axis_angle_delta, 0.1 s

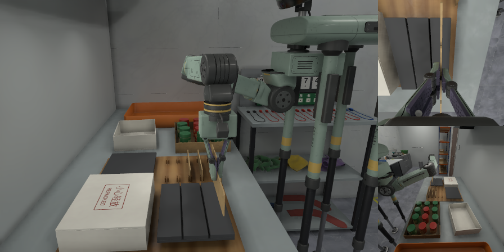R 530 462 135, 0 2 -100, -100 -1 0, 2. Base. Camera 620 1063 440, -4 -95 -30, -100 4 -1

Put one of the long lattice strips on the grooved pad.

position: 2.8 -0.1 -2.0; rotation: 0.99 -0.14 0.00 1.1; gripper: 0.0
